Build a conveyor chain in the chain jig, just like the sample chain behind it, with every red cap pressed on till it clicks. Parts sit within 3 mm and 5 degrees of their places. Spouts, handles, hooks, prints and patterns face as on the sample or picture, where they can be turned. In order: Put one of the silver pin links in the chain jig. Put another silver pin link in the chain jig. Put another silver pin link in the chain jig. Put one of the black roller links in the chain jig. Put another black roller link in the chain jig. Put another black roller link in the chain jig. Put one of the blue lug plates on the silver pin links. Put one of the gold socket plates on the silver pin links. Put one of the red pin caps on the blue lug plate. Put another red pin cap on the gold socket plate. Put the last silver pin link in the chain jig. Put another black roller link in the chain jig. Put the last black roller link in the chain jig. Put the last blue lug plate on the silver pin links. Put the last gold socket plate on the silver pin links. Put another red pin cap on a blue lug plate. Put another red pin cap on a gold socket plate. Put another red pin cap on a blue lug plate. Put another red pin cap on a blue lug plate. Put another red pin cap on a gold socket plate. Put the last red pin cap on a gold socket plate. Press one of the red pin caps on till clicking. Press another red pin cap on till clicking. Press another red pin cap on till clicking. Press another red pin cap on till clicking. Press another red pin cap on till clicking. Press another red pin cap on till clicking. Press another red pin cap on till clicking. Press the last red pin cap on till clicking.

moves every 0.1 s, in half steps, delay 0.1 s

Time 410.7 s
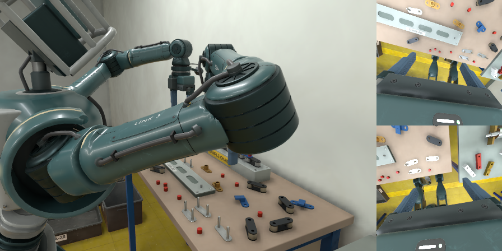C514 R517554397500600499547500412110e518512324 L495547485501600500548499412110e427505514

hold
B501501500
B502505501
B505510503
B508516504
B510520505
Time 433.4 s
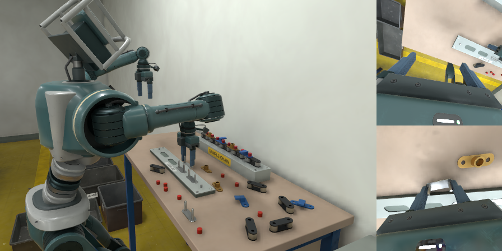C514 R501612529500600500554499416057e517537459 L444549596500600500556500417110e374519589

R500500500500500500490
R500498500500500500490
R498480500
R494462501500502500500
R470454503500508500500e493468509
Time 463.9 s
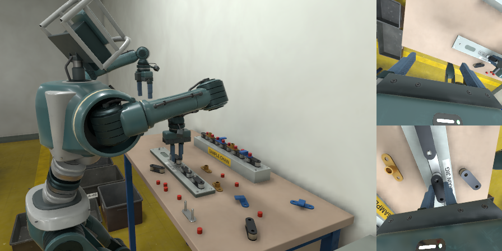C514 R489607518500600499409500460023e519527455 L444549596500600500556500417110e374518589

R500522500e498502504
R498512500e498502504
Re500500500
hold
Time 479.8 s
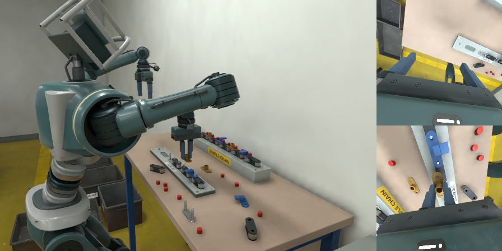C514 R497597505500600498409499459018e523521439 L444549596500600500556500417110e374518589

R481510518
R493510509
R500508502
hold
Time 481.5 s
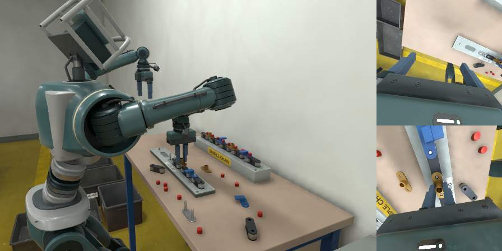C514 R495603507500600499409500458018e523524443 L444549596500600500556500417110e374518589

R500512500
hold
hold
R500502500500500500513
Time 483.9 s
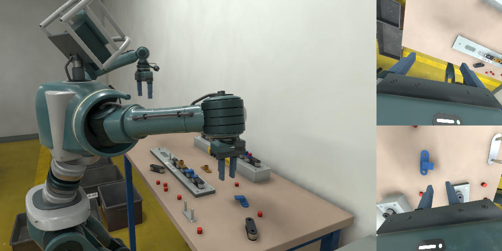C514 R536597453499600500411500455032e516530381 L444549596500600500556500417110e374518589

R565502418
R564504420
R556518429500498498500
R545532442
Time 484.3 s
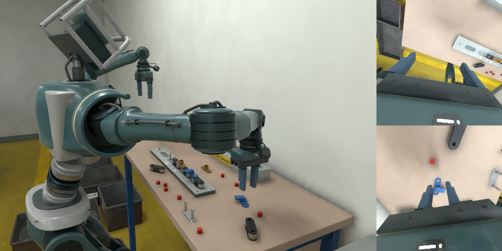C514 R550598436499600500411499454032e511534373 L444549596500600500556500417110e374518589

R527538464
R511534483498500500500
R502524498
R500514502
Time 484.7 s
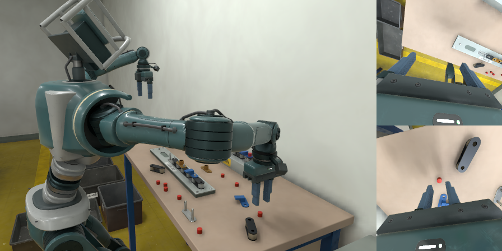C514 R554605429499600500412499453032e510536372 L444549596500600500556500417110e374518589

R500506502
R500502500
hold
hold
hold
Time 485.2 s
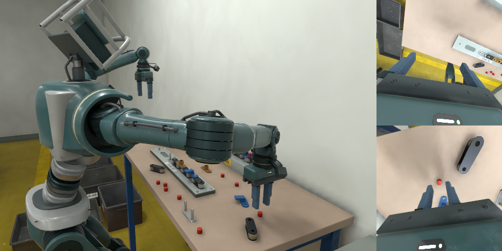C514 R554607430500600500412499453032e510536372 L444549596500600500556500417110e374518589

R500512500502500500497
R498524500
R498532498
R500532500
R500524500
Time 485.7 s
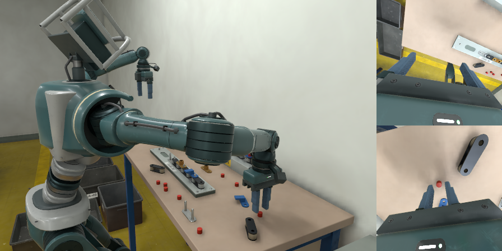C514 R554611429500600500412500453029e511537372 L444549596500600500556500417110e374518589

R500516500
R500508500
hold
hold
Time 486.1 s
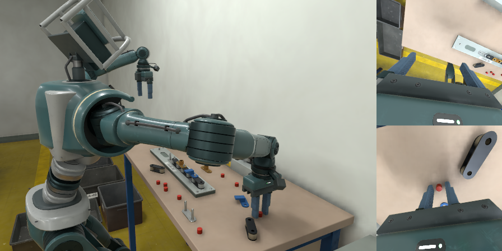C514 R554615429500600500412500453029e511537373 L444549596500600500556500417110e374518589

hold
R500500500500498500471
hold
R500500500500500500500
hold
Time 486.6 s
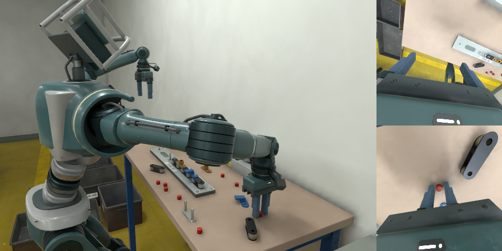C514 R554615429500600500412500453015e511537373 L444549596500600500556500417110e374518589

hold
hold
R500486502
R498462502
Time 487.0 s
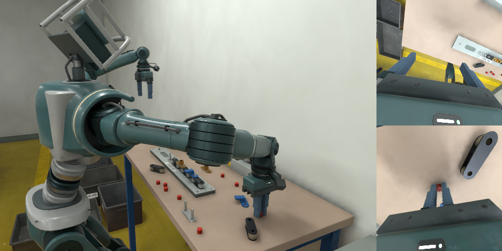C514 R554615430500600500412500453014e511537373 L444549596500600500556500417110e374518589

R487438515e494482495
R467426535500502500500
R448432555498502500500
R434450570498502500500
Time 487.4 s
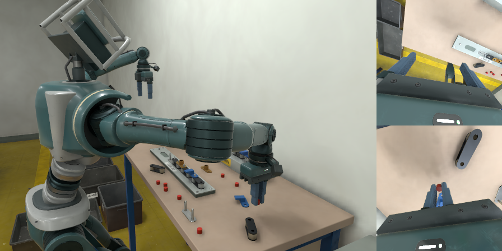C514 R550602434500600500411500454014e511534373 L444549596500600500556500417110e374518589

R426470576
R422486581500502502500
R422496581502504502500e528474552
R420500581
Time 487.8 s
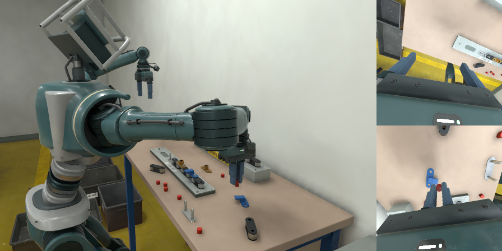C514 R534596451500600499411500455014e516529381 L444549596500600500556500417110e374518589

R420500581
R421502583500502500500
R424504579e529480586
R432504572502502502500e521480583
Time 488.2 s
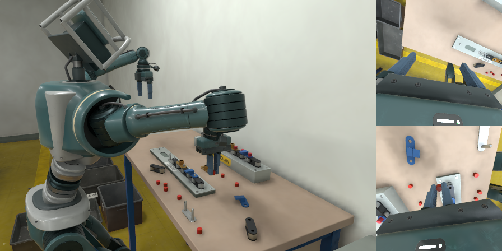C514 R520596465500600499410500456014e521525393 L444549596500600500556500417110e374518589

R445508557502502502500e514486571
R459510542
R478510524
R493510511
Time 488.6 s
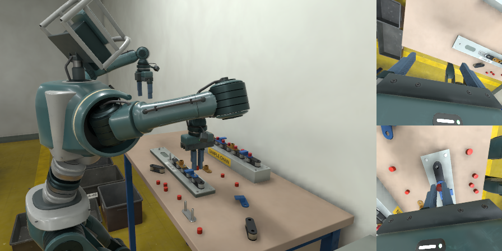C514 R508598479500600499410500457014e525522410 L444549596500600500556500417110e374518589

R500508502
hold
hold
hold
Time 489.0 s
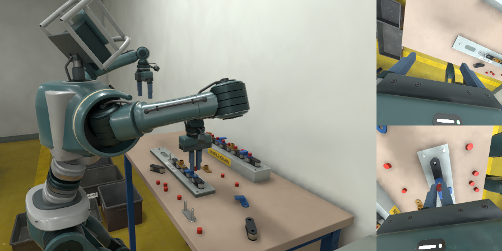C514 R507599479500600500410500457014e525523410 L444549596500600500556500417110e374518589

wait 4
R500508498498502500500
R500518498
R500520500
R500518500
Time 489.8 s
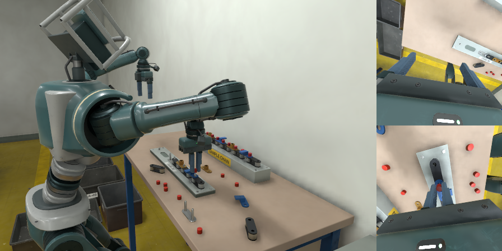C514 R507601479500600499409500458014e525524411 L444549596500600500556500417110e374518589

R500516500
R500516500
hold
hold
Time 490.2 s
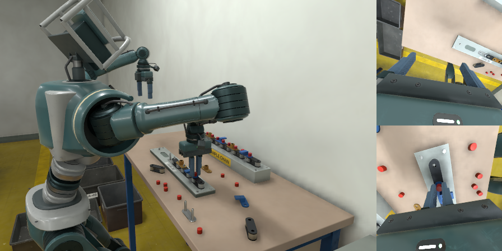C514 R507604479500600499409500458014e526525411 L444549596500600500556500417110e374518589

hold
R500504500500500502515
hold
hold
hold
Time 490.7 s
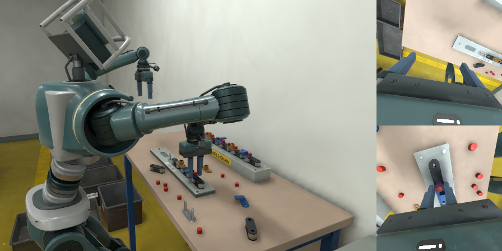C514 R507605479499600499409499458029e526526411 L444549596500600500556500417110e374518589

R502488500
R510470499
R532460499
R564464499500498498500
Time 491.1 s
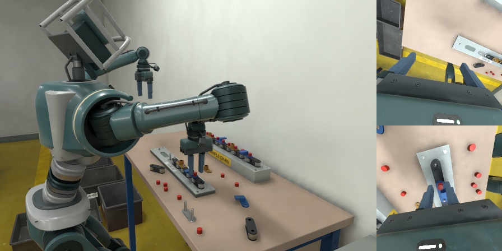C514 R510600479499600499409499458029e525524409 L444549596500600500556500417110e374518589

R586478499500496498500
R594490498500496500500e497498490
R596500498500496500500
R596506500
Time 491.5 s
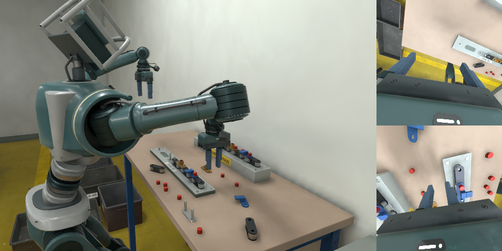C514 R529597479499600499410499456029e525524407 L444549596500600500556500417110e374519589

R588518499500496500500
R576530500
R554536499500498498500
R530536499500498498500
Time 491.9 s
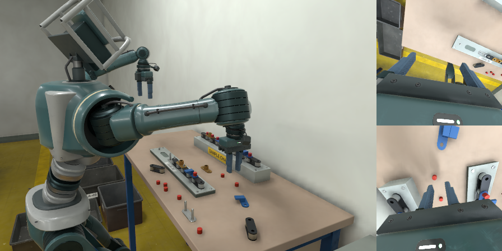C514 R545602478499600499411499454029e526528409 L444549596500600500556500417110e374519589

R510528499
R502520500
hold
R498504500
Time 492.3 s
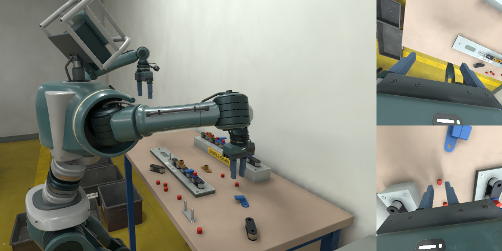C514 R546606478500600499412499453029e526531410 L444549596500600500556500417110e374519589

hold
R500500500
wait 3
R500512500502500500500
R500524500
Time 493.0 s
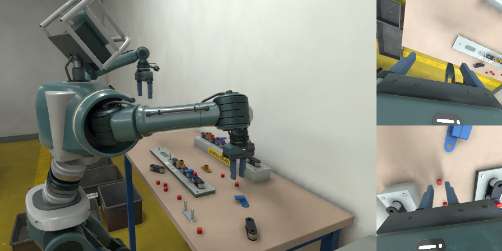C514 R546606478500600499412500453029e526531410 L444549596500600500556500417110e374519589

R500532500
R500532500
R500526500
R500516500
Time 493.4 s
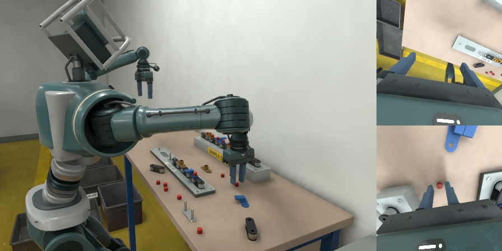C514 R546613478500600500412500453029e527534411 L444549596500600500556500417110e374519589

hold
R500502500
hold
hold
R500500500500500500471
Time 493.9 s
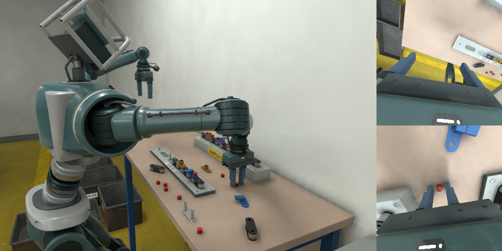C514 R546614478500600500412500453029e527534411 L444549596500600500556500417110e374519589

hold
hold
hold
hold
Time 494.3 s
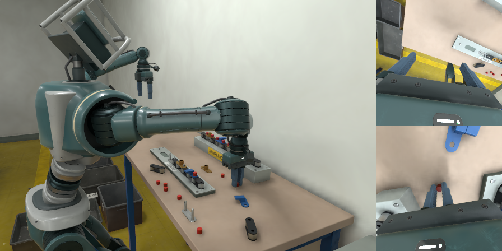C514 R546614478500600500412500453014e527534411 L444549596500600500556500417110e374519589

hold
R500486500
R498464502
R485442511e496468498
R464428523e494458504
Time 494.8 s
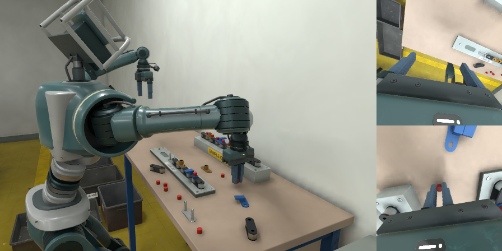C514 R545608479500600500412500453014e526531410 L444549596500600500556500417110e374519589

R443432535
R426448546500502500500
R416470553
R411484558498504500500
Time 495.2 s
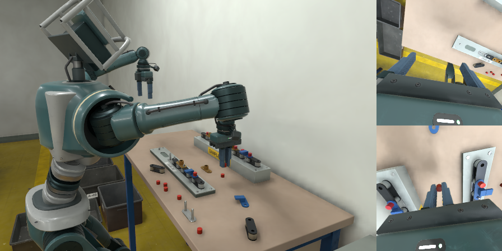C514 R531597488501600500411501454014e526524416 L444549596500600500556500417110e374519589

R409494558
R407498558500502502500e496486567
R406502556502502502500e492486569
R408502556
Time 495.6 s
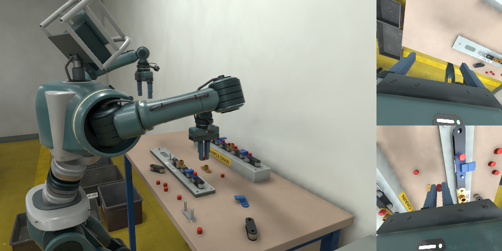C514 R512596500500600499410500456014e525521430 L444549596500600500556500417110e374518589

R414504555500502500500
R420504551
R435506540500502502500
R454508528
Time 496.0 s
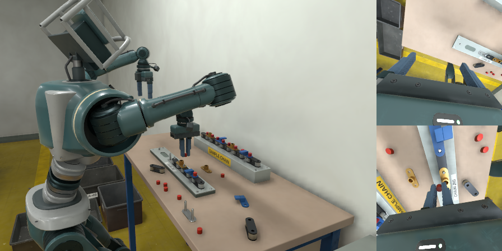C514 R495597511501600499410500457014e521521445 L444549596500600500556500417110e374518589

R475510516
R491510507
R498508502
hold
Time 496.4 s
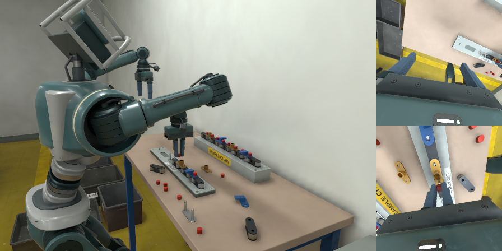C514 R492599513500600499409500458014e520522448 L444549596500600500556500417110e374518589

hold
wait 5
R500510500500502498500
R500518500
R500522500
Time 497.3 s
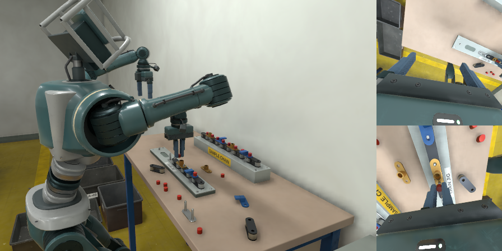C514 R492600513501600499409501458014e520523449 L444549596500600500556500417110e374518589

R500518500
R500516500
R500514500
R500510500
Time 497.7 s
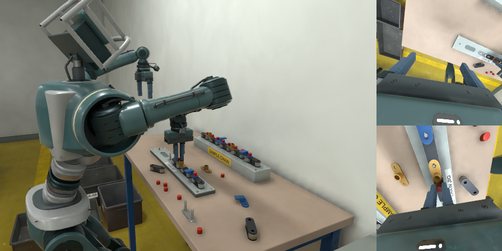C514 R492604513501600499409501458014e521525449 L444549596500600500556500417110e374518589

hold
hold
R500504500500500500513
hold
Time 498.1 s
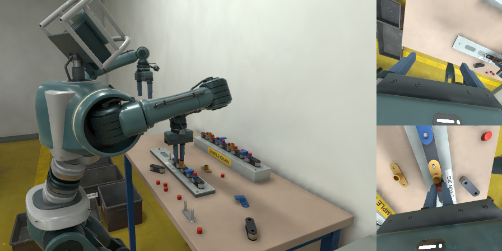C514 R492604513501600499409501458016e521525449 L444549596500600500556500417110e374518589

hold
hold
R500490500
R500474500
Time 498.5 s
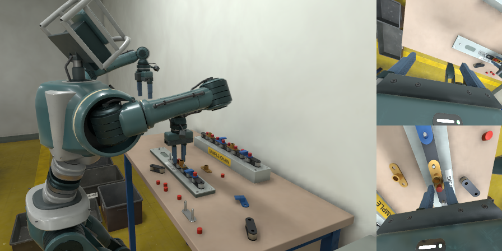C514 R492604513501600499409501458027e521525449 L444549596500600500556500417110e374518589

R500454500e495470492
R500440500
R500432498
R500432500
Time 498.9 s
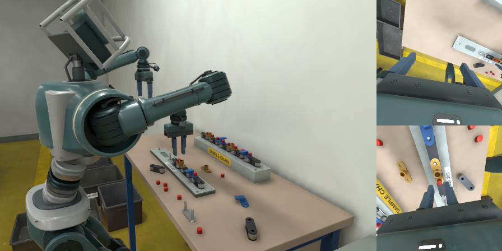C514 R492592513501600500409501458027e520518447 L444549596500600500556500417110e374518589

R500446500
R500474500
hold
hold
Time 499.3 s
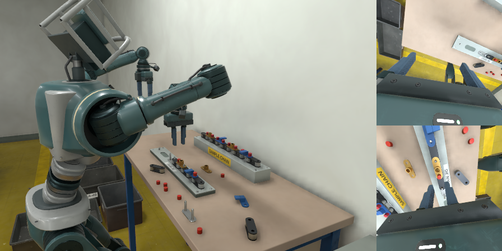C514 R492585513501600499409501458027e519515446 L444549596500600500556500417110e374518589

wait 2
B500501499
B500505498
B499510496
B499516493
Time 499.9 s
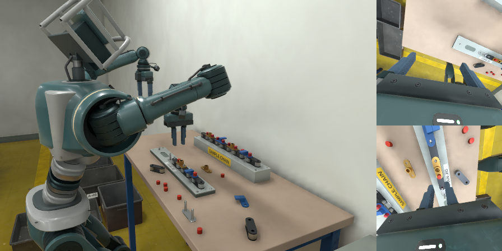C514 R491586514501600499409501459027e518515447 L444549597500600500556500417110e374518591

B499521491
B500526489
B499530487
B499534485
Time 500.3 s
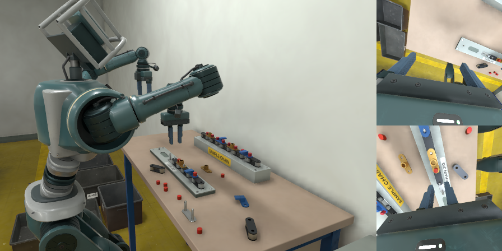C514 R487586520501600499408501462027e511515452 L442549605500600500553500415110e372518600

B499536485
B499537485
B499537484
B499537484
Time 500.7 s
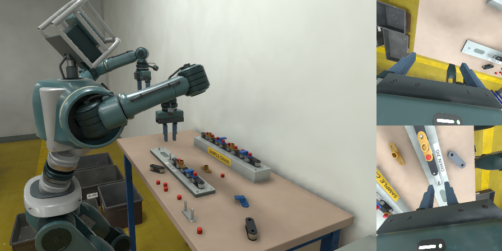C514 R480586529501600499406501466027e502515460 L440549616500600500549500413110e369518614

B500536484
B500534485
B499531486
B499528488
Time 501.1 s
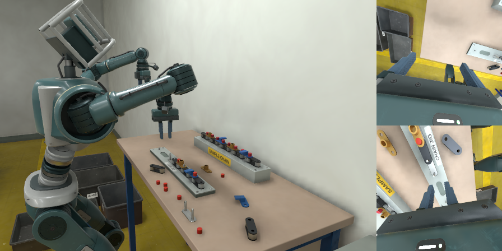C514 R475586538501600499405501470027e494515467 L439549626500600500545500411110e368518628

B499524490
B499519492
R502500500 B499513494
B500508496
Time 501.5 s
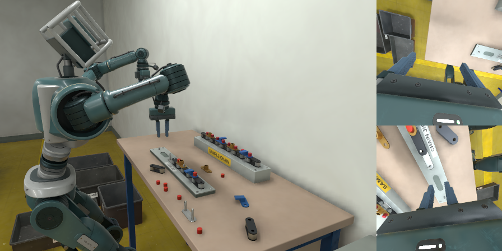C514 R472585543501600499404501473027e489515472 L438549632500600500543500410110e367518636

hold
hold
hold
hold
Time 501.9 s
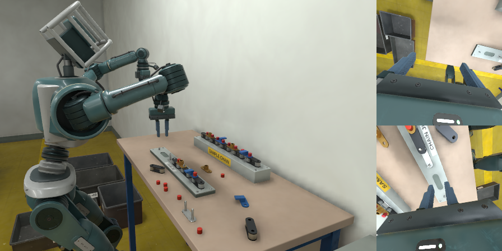C514 R472585543501600499404501473027e488515473 L438549633500600500543500410110e367518636

hold
R506502475500508500540
R514506447500518500540
R523508418500530500540
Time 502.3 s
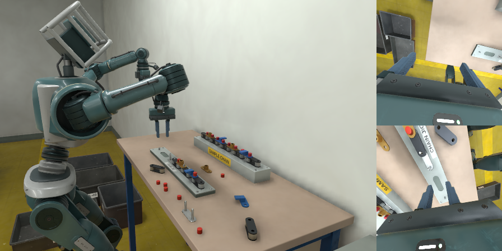C514 R473586538501600499402501479041e489515467 L438549633500600500543500410110e367518636

R528510399500536500500
R529512391500540500500
R529512389500540500500e486502387
R529510389500540500500
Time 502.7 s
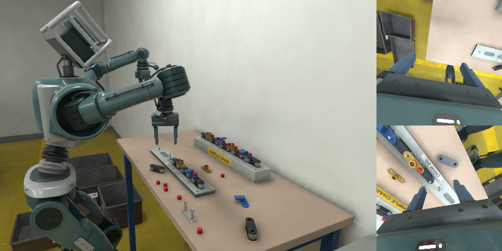C514 R478588519501600500400501503071e490516450 L438549633500600500543500410110e367518636

R529510389498540500500
R529512387498540500500
R531512387498538500500
R531512387500538500500
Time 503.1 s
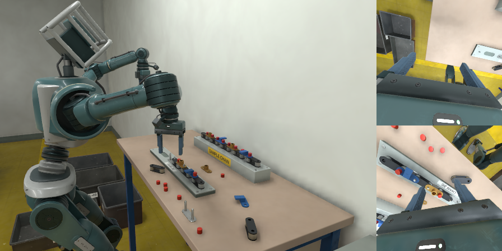C514 R485591492500600500406500535072e481522419 L438549633500600500543500410110e367518636

R531512389500540500500
R531514389498540500500
R531514389498540500500
R531514387498540500500
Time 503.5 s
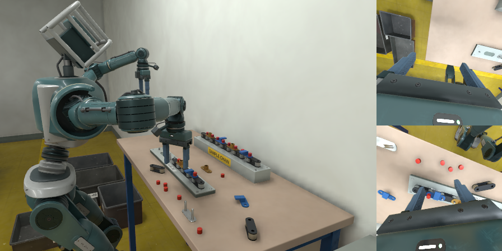C514 R491594469500600500420500560072e466533399 L438549633500600500543500410110e367518636

R531514387498540500500
R531516387498540500500
R529516389498540500500
R527516395498536500500e438542473
